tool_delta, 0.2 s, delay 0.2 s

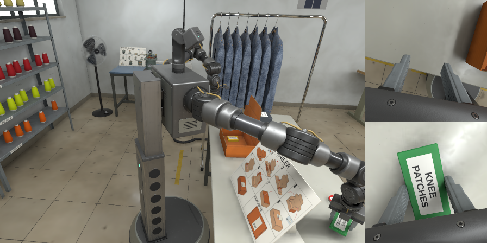R 648 754 623, 17 97 17, 71 0 -70, 56. L 270 645 1487, 26 97 0, -1 0 -100, 49. Base. Camera 795, 1 45 89, 100 -2 0

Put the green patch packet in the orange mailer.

R523460472499500505491 B500500500
